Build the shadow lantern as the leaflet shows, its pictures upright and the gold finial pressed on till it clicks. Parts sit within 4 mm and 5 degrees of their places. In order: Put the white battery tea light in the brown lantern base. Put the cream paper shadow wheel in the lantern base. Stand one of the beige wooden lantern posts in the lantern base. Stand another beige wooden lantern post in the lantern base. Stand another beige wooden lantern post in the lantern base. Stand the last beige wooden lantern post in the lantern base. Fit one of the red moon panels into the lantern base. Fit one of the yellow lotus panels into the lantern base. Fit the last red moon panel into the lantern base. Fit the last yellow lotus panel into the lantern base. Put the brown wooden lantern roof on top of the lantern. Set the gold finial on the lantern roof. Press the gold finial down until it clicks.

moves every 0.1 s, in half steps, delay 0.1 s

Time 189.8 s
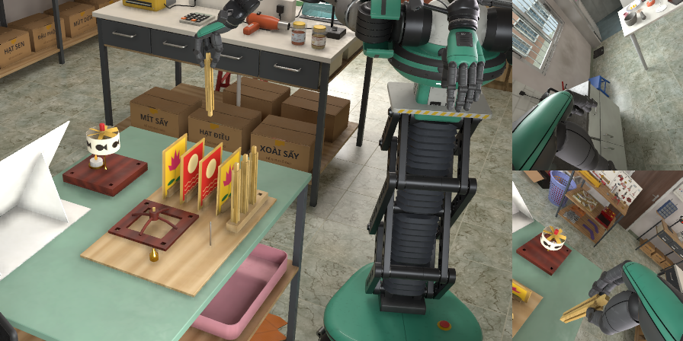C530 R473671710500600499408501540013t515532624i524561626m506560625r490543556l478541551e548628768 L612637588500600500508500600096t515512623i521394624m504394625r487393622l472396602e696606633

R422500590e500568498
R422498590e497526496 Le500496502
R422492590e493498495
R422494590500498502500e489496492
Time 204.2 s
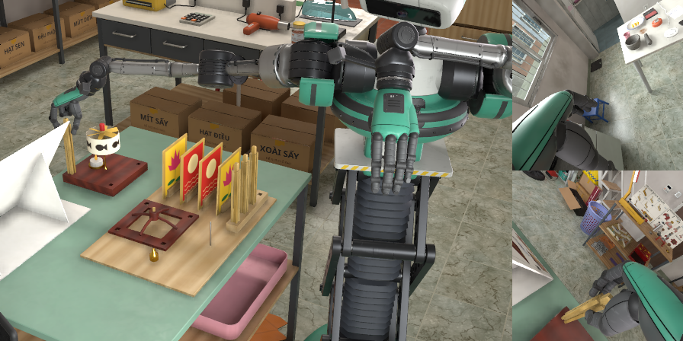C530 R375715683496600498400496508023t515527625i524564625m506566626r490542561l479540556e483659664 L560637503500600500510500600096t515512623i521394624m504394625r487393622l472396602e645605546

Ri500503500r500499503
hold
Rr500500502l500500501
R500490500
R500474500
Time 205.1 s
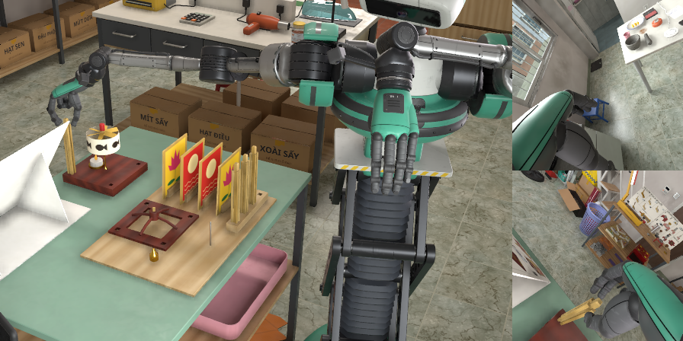C530 R375707683496600498400496508028t515525625i524568626m506568626r490540566l479539559e484656667 L560637503500600500510500600096t515512623i521394624m504394625r487393622l472396602e645605546

R502448498
R500474498
hold
hold
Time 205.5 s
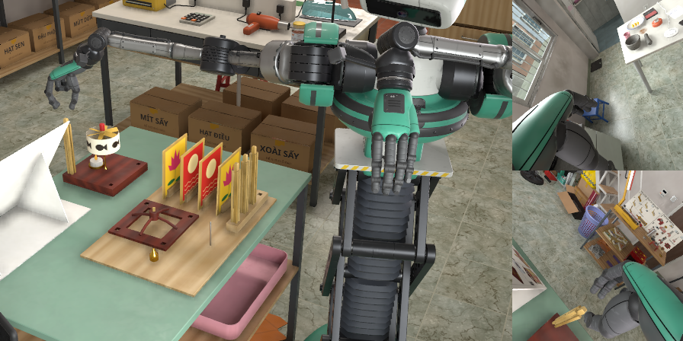C530 R375695682496600498400496508028t515525625i524568626m506568626r490540566l479539559e484651669 L560637503500600500510500600096t515512623i521394624m504394625r487393622l472396602e645605546

hold
B498501500
B492504500
B484508500
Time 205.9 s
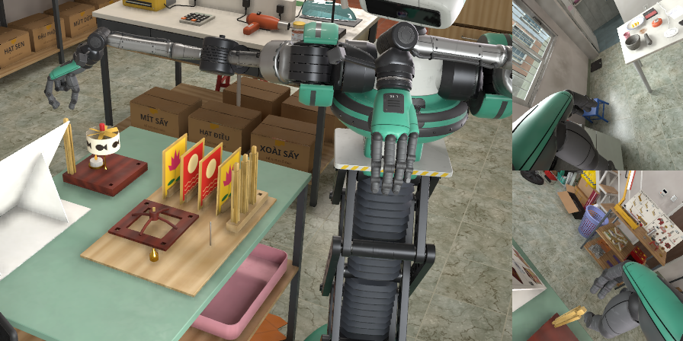C530 R375696683496600498400496508028t515525625i524568626m506568626r490540566l479539559e484651669 L560637503500600500510500600096t515512623i521394624m504394625r487393622l472396602e645605546

B475512500
B466516500
R506498509 B458520500
B452523500
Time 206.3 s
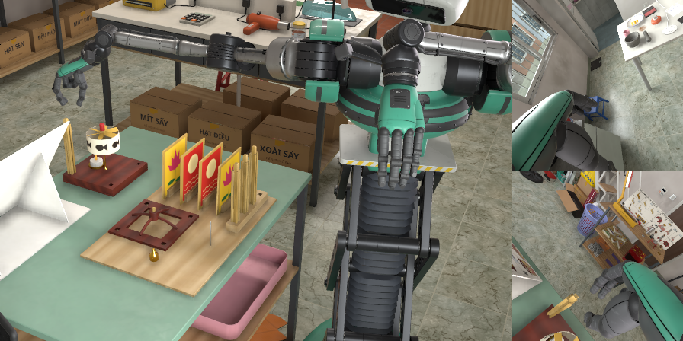C530 R380696691496600499400496508028t515525625i524568626m506568626r490540566l479539559e490651678 L565637511500600500510500600096t515512623i521394624m504394625r487393622l472396602e651605555

B447526500
B443528500
B441529500
B439529500
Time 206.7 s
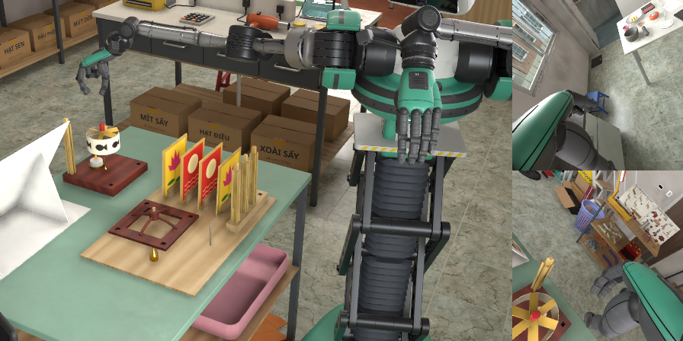C530 R392696711496600499400496508028t515525625i524568626m506568626r490540566l479539559e502651698 L577637532500600500510500600096t515512623i521394624m504394625r487393622l472396602e663605575

B439529500
B441529500
B445527501
B449525501
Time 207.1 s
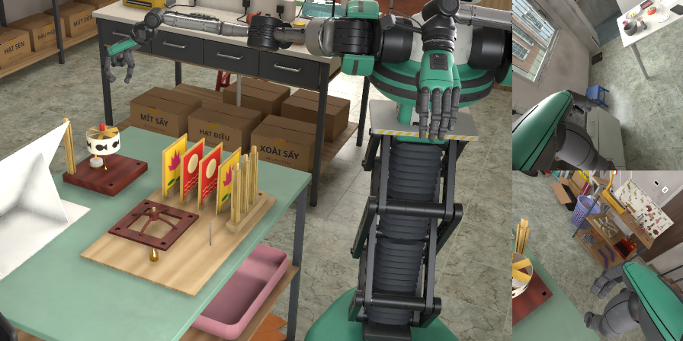C530 R407696735496600498400496508028t515525625i524568626m506568626r490540566l479539559e516651721 L592636556500600500510500600096t515512623i521394624m504394625r487393622l472396602e677605598

B454522500
B461519500
B469515500
B478511500
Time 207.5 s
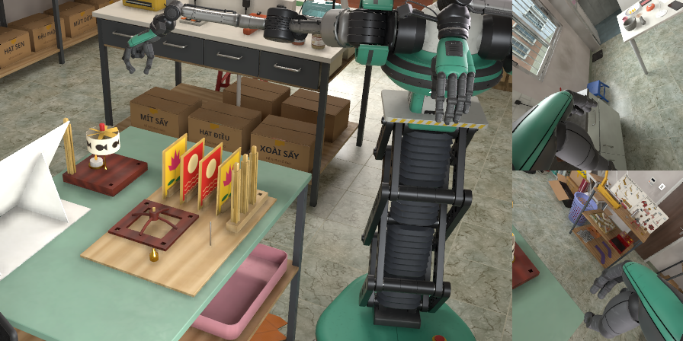C530 R418695753496600498400496508028t515525625i524568626m506568626r490540566l479539559e527651739 L603636574499600500509501600096t515512623i521394624m504394625r487393622l472396602e688605616

B487506500
hold
hold
hold
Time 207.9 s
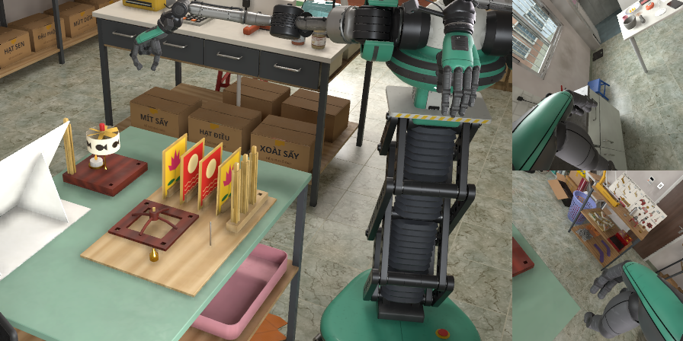C530 R422695759496600498400496508028t515525625i524568626m506568626r490540566l479539559e530651745 L607636580499600499509501600096t515512623i521394624m504394625r487393622l472396602e692605623

hold
hold
R515496483500502500500t500499500i500501500m501501500
R531496456500504500500t500497500i500503500m501503500
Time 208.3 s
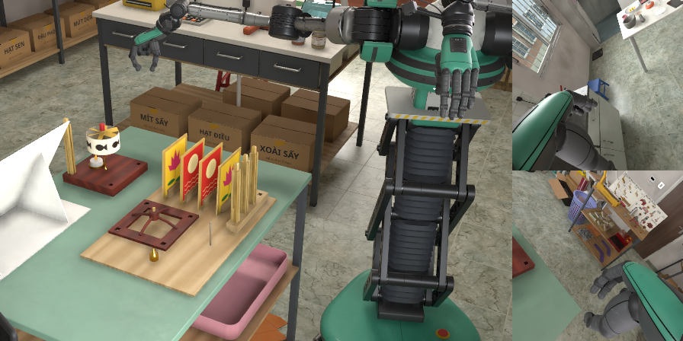C530 R421696758496600498400496508028t515525625i524568626m506568626r490540566l479539559e530651745 L606637579500600500509500600096t515512623i521394624m504394625r487393622l472396602e692605622

R547496429500506500500
R559496415500506498500
R566496406500508498500
R564494408500508498500e540494532
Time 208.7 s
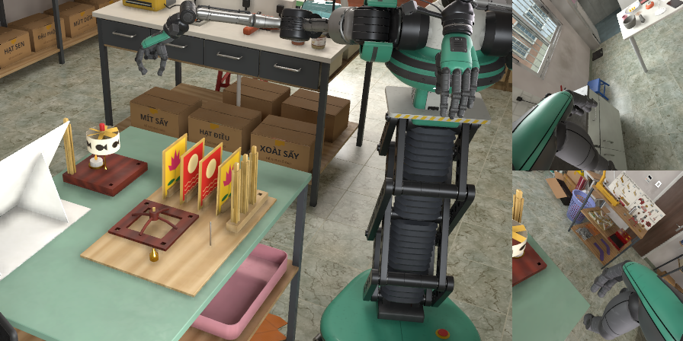C530 R429695746496600499401496512034t515522625i524571626m507571626r490540566l479539559e540655753 L606637579500600500509500600096t515512623i521394624m504394625r487393622l472396602e692605622

R549494427e520430533
R535496452500502498500e507384527 Le500500500
R525498468498504498500e500388514
R523498468498504498500e498422502
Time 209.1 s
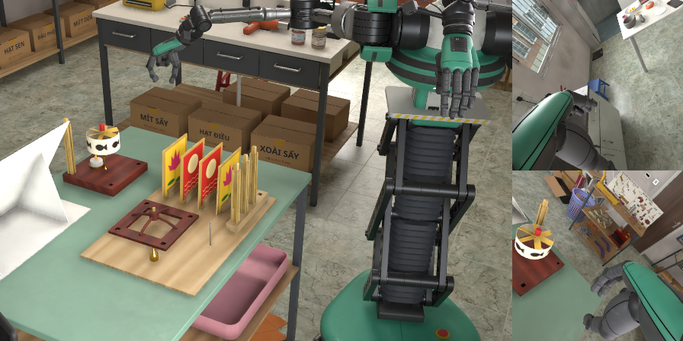C530 R440694731496600500401496516034t515522625i524571626m507571626r490540566l479539559e545644760 L606637579500600500509500600096t515512623i521394624m504394625r487393622l472396602e692605622

R523498466e495448497
R528498459500502498500e497456496
R543498438500504498500e499460496
R559496417500508498500e499470496
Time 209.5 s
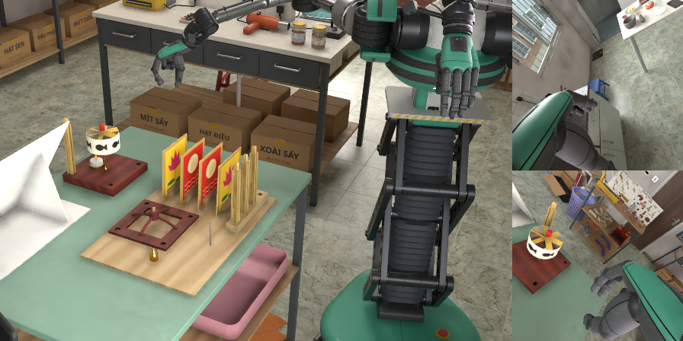C530 R444694724497600499402497518034t515522625i524571626m507571626r490540566l479539559e545631760 L606637579500600500509500600096t515512623i521394624m504394625r487393622l472396602e692605622

R566496408500508498500e495482493
R566496406500508498500
R566496406500508498500
R566494406500508498500
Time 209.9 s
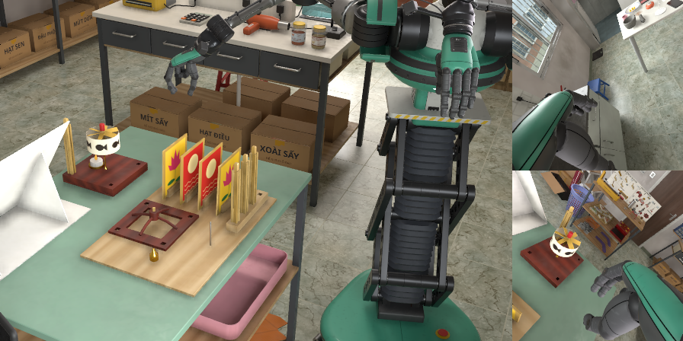C530 R457694707497600499403497524034t515522625i524571626m507571626r490540566l479539559e544627758 L607637579500600500509500600096t515512623i521394624m504394625r487393622l472396602e692605622

R566496406500508498500
R566496406500508498500
R566498406500508498500e452512457
R566496406500508498500e449516452
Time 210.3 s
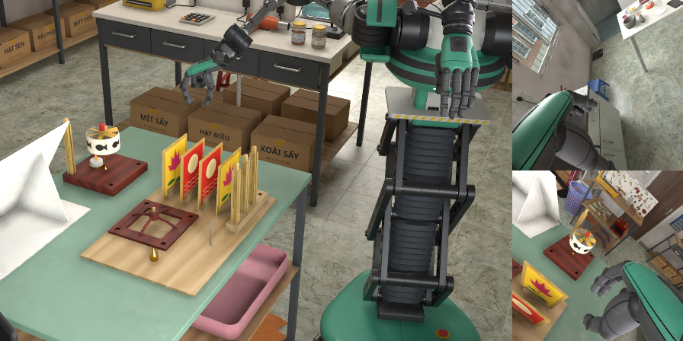C530 R470693687497600499404498530034t515522625i524571626m507571626r490540566l479539559e538626753 L606637579500600500509500600096t515512623i521394624m504394625r487393622l472396602e692605622

R565496404500508498500
R566498406502508498500
R566498406502508498500
R566496406500508498500
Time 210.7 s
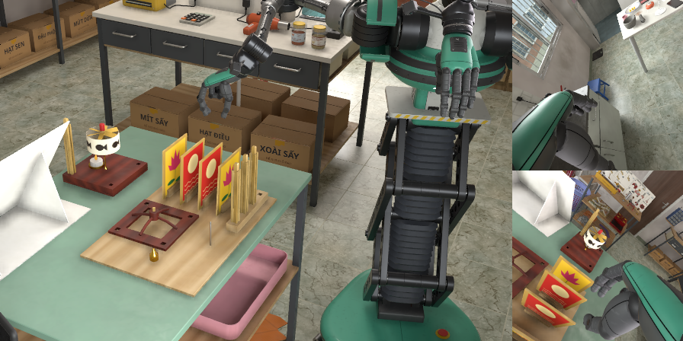C530 R483692668498600499406498535034t515522625i524571626m507571626r490540566l479539559e527628742 L606637579500600500509500600096t515512623i521394624m504394625r487393622l472396602e692605622

R566496406500506498500
R566498408499506496500
R564502408500508498500
R556510420500508498500
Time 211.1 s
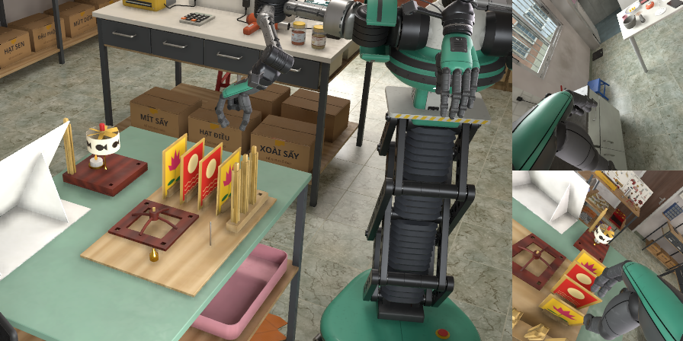C530 R497692649499600500408499540034t515522625i524571626m507571626r490540566l479539559e517632724 L606637579500600500509500600096t515512623i521394624m504394625r487393622l472396602e692605622

R536528449
R515536479
R502524498
R500508502
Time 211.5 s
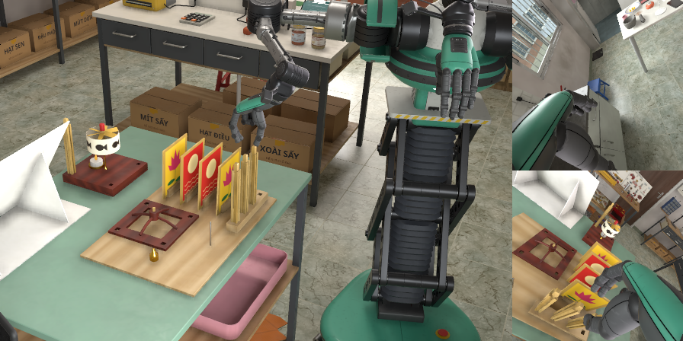C530 R505696638500600500410500543034t515522625i524571626m507571626r490540566l479539559e513635710 L606637578500600500509500600096t515512623i521394624m504394625r487393622l472396602e692605622

R500500502
hold
R500504498
R497520496
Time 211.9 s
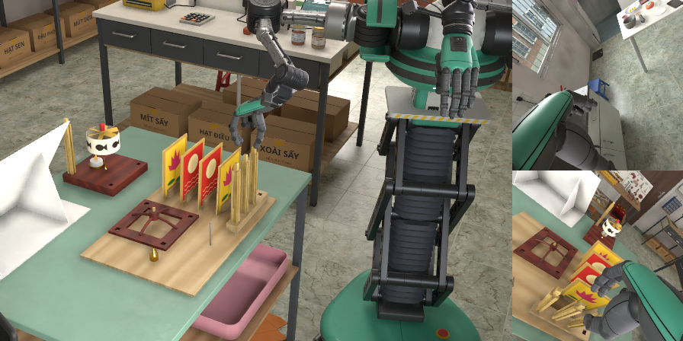C530 R505697638500600500410500543034t515522625i524571626m507571626r490540566l479539559e513635710 L606637579500600500509500600096t515512623i521394624m504394625r487393622l472396602e692605622

R495536497t500504500i500496500m500496500
R493544497500498500500t500506499i500497500m499497499
R494544499t500502500i500499500
R498544500t500501500i500499500m500499500
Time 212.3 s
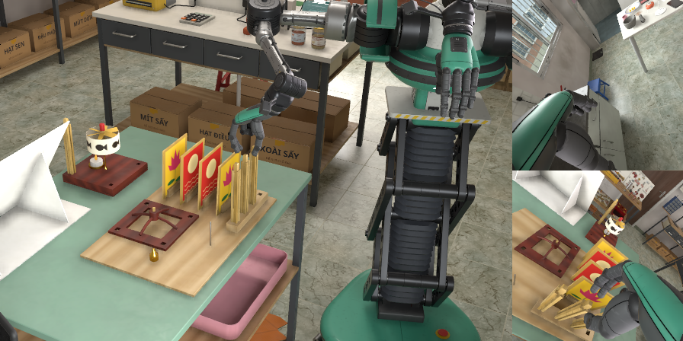C530 R504704637500600500410500543029t515525625i524569626m507569626r490540566l479539559e513636708 L606637579500600500509500600096t515512623i521394624m504394625r487393622l472396602e692605622

R502542500
R500534500i500498500
R500526500
hold
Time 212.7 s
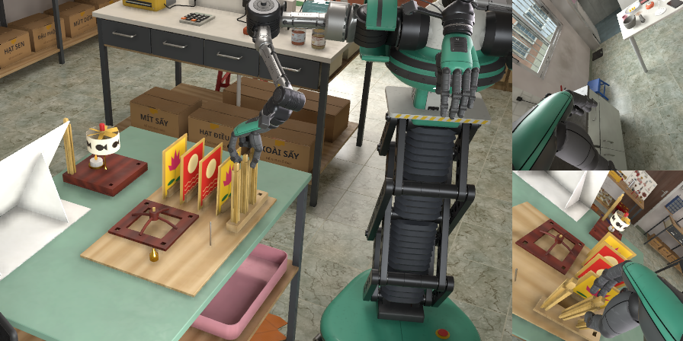C530 R503712637500600500409500542027t515526625i524568626m507568626r490540566l479539559e513637706 L606637579500600500509500600096t515512623i521394624m504394625r487393622l472396602e692605622

hold
Rt500501500i500498500m500498500
Rt500505500i500494500m500494500
R500500500
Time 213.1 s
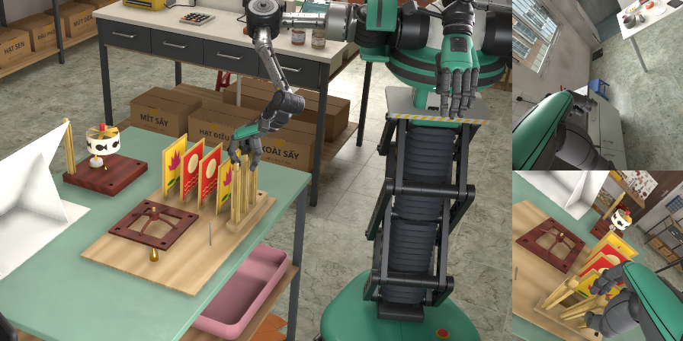C530 R503714637500600500409500542025t515526625i524566626m507567626r490540566l479539559e513637705 L606637579500600500509500600096t515512623i521394624m504394625r487393622l472396602e692605622

Rt500505500i500494500m500494500
Rt500505500i500494500m500494500
Rt499500500i500496500m500494500
Rt500503499i500498499m500498499
